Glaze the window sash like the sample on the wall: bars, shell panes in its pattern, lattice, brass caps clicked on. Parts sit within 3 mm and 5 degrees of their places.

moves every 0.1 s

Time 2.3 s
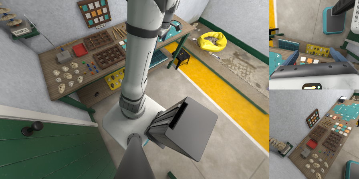C566 R544609388501600500437501423110e508511312

R500500500500500500460
R493500501500501500460
R483501503500501500460
R466502506500502500460
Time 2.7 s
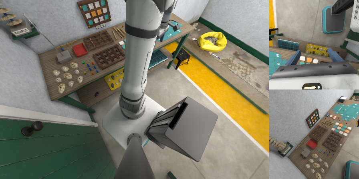C566 R539610389501600500436501423091e508510312

R450503510500504500464
R439504512500505500500
R435504512500505500500
R434503512500505501500
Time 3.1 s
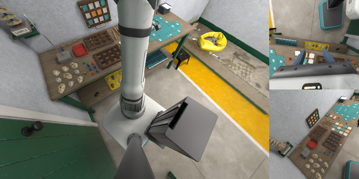C566 R515611394501600500431501428060e502510312

R433502512500505501500
R433501513500505501500
R433501513500505501500
R434500512500505501500
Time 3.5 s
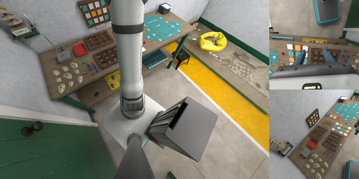C566 R492612398501600500427501432060e496511315

R434500512500505500500
R433500513500505500500
R433501513500505501500
R433502513500505501500
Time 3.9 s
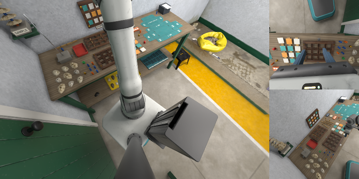C566 R463612404501600500422501438060e488514322

R434503512500505501500
R434507513500505501500
R435510513500505501500
R439512512500505501500
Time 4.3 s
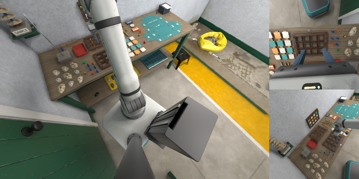C566 R436615409501600500417501444060e477519331

R446511511500504501500
R460509508500503501500
R476505505
R490502502
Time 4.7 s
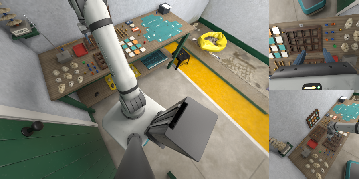C566 R422618412500600500416500446060e468526337

hold
R500500500
hold
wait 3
R500501500
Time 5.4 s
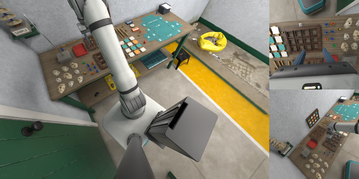C566 R422618412500600500416500446060e467526338

R500506500e500506500
R500514500e500515500
R500521500e500522500
R500521500e500523500
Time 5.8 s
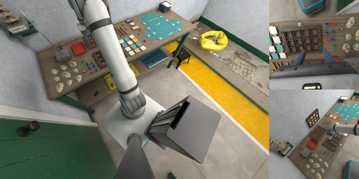C566 R422618412500600500416500446060e467525338

R501516500e500518500
R501508500
hold
hold
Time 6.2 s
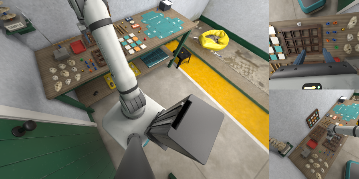C566 R422618412500600500416500446060e467526338

hold
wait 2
B502500497
B508500489
B517500476
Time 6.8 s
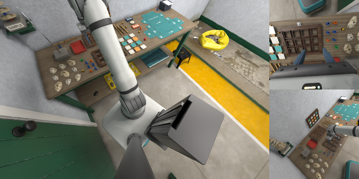C566 R422618412500600500416500446060e467526338

B526499460
R500501501 B534498445
R501500501 B540497432
B545496423
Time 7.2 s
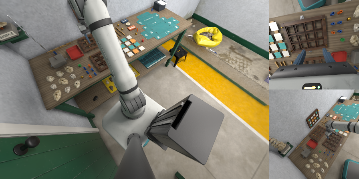C566 R422618412500600500416500446060e467526338

R501501501 B549494417
R501501501 B550492413
B550491415
B548489424
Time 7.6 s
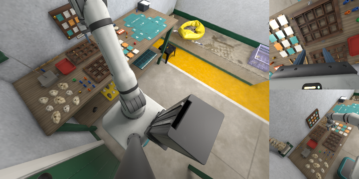C566 R423618412500600500416500446060e467526338

B543487439
B535486453
R500499499 B527483470
B518481486
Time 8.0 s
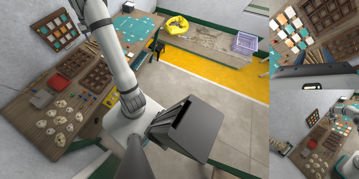C566 R423618412500600500416500446060e468526338

R499499499 B509480499
hold
hold
hold
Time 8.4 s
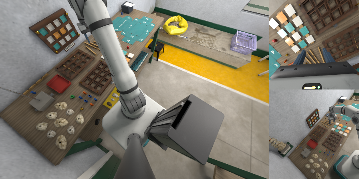C566 R422618412500600500416500446060e467526338

R500501500
hold
hold
hold
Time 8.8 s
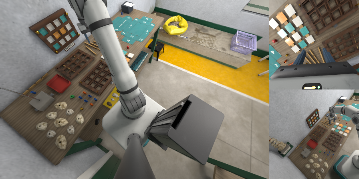C566 R422618412500600500416500446060e467526338

R495507508500497500460 B500500500
R489515517500493500460
R481529531500487500460
R473538542500483500463
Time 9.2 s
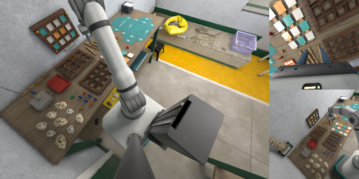C566 R417625421500600500423500436039e463532344

R468547549500479500500
R470545549500479500500
R473541545501480501500
R475536539501484501500
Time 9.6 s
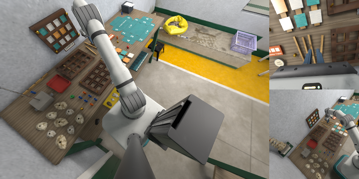C566 R405643439500600499443500418015e453556361

R483524527501489501500
R490512516
R496502507
hold
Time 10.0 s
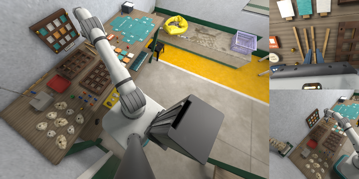C566 R402648445500600500449500414015e449570367

R500499501500500500500
R500499500
hold
hold
hold
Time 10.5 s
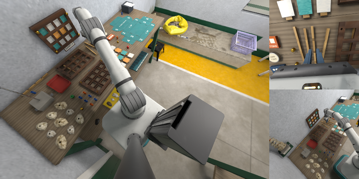C566 R401647445500600500449500414015e449571367

hold
R500508500
R500517500
R500528500
R500532500
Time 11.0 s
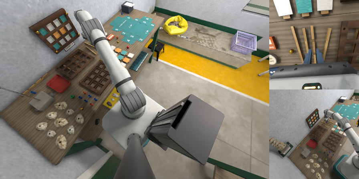C566 R401653445500600500449500414015e448573368

R501527500
R501517500
hold
R500502500
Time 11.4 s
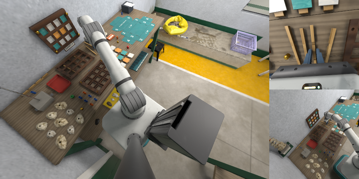C566 R402661445500600500449500414015e448576369

hold
R500500500500500500485
hold
hold
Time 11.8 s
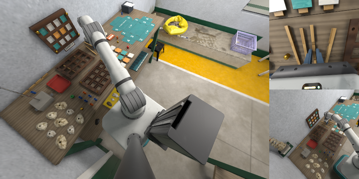C566 R401662445500600500449500414010e448577369

hold
hold
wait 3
R500491500
R502482498
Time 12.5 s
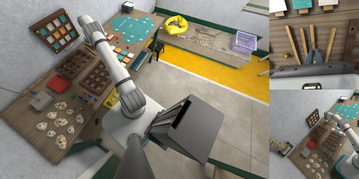C566 R402660445500600500449500414009e448576369

R513470488500503500500
R524466474500507500500
R519469462500515501500
R506479455499523501500
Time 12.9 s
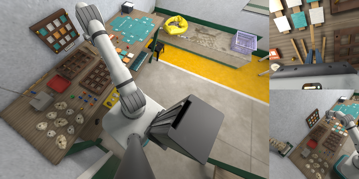C566 R408648435498600500437499422009e452557362

R495489451498529501500
R495491447498531501500
R501491442499531502500
R507492438499532502500
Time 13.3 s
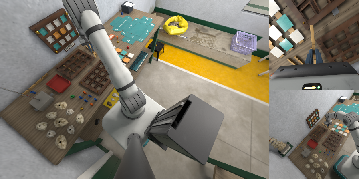C566 R407644413496600500411497455009e455541349

R511495437499532502500
R512499437499532502500
R512503437499532502500
R512506437499532502500
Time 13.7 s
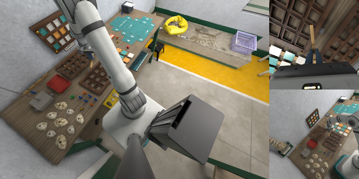C566 R411645388493600502400493498009e460527334

R512507437500532502500
R512508438500531501500
R511509442500529501500
R510510451500526501500
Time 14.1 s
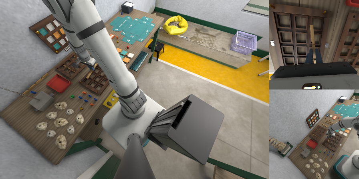C566 R416648364492600506408491538009e463519321

R507510467500518501500
R504509483500509501500
R501505495500503500500
R500502499
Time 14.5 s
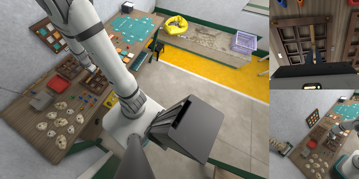C566 R417651357492599507414490549009e463518317

hold
hold
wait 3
R500503500
R499507499
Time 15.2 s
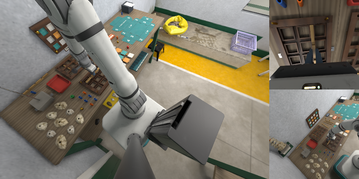C566 R417651357492599507413490549009e463518317

R499511499501500500500
R498513499501499501500
R499512499
R499509499
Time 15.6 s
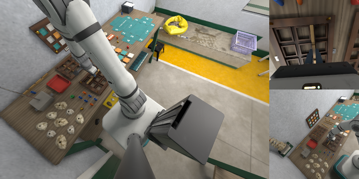C566 R416656357492599508413489548009e460520320

R499505499
R499503498
R499503499499500501500
R501503499498500501500
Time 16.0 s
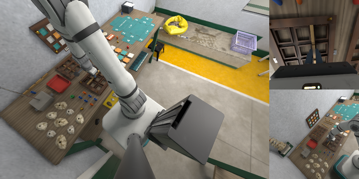C566 R416658356491599507413489548009e459521320

R501503499
R502502499499500499500
R502501499498500497500
R501501500497500495500
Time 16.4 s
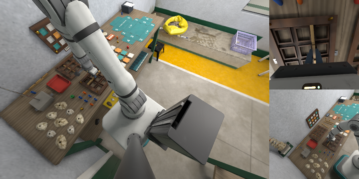C566 R416659356492600505413490549009e458522321

R501502501497500493500
R500503501497500494500
R500502501498500496500
R500501500
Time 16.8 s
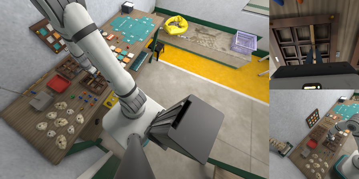C566 R416660357500600501413499549009e456524323

R500500500
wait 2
R500500500500500500510
R500500500500500500506
hold
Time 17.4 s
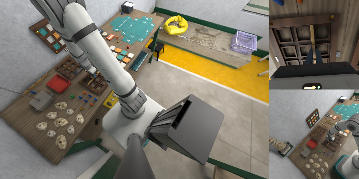C566 R416660357500600501413499549010e455524323

hold
hold
hold
R500495500
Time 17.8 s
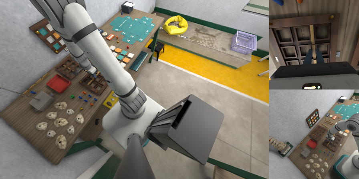C566 R416660357500600501413499549015e455524323

R499488500
R494481499500495500503
R486477497499487499500
R475479496499478498500
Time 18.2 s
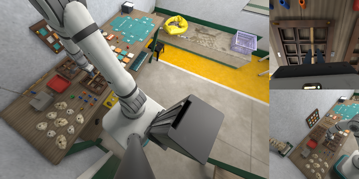C566 R412652356501600500408500539018e458521320

R465486495499470497500
R459493494499465496500
R457496494499463496500
R457495495500463496500
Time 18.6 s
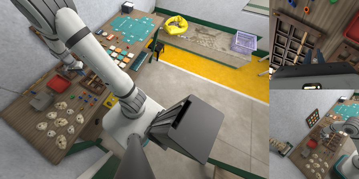C566 R397649354506600501400506492018e450525318

R458495495501463496500
R458495495501464497500
R458495495501464497500
R457495495502464497500
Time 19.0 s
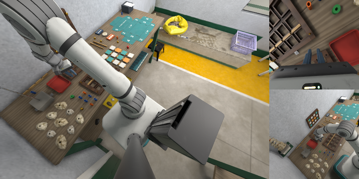C566 R379647352510599507417512445018e440530316

R457495495503463497500
R457496495503463498500
R457497496503463498500
R457499496503463498500
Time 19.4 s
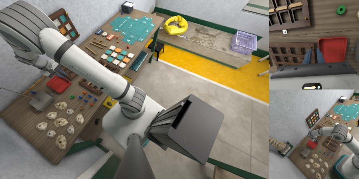C566 R362645350508598515455517412018e432537314

R457501496504463499500
R458502495504464500500
R458502495504464500500
R457502495504463501500
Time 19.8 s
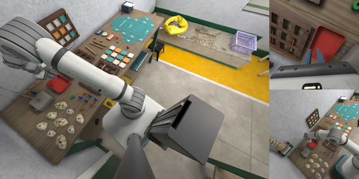C566 R345646348499597523504523403018e424544311

R457502496504463501500
R457502495504463502500
R456502494503463502500
R457502493503463503500
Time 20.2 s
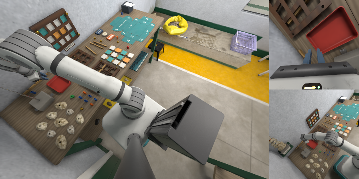C566 R328647346486596523550527418018e418551310

R457502494503463503500
R459502493503466503500
R461503494502471503500
R470503495501480503500
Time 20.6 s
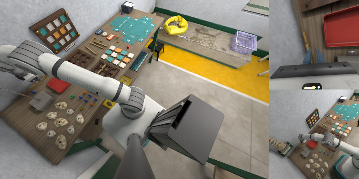C566 R311648344473595518579532448018e412560311

R481503497501489502500
R490502498
hold
hold
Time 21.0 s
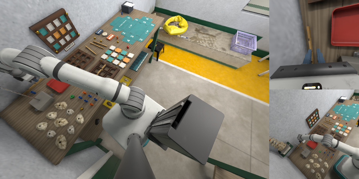C566 R308649343471594517582533453018e410565311

hold
hold
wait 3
R496503502
R492508504
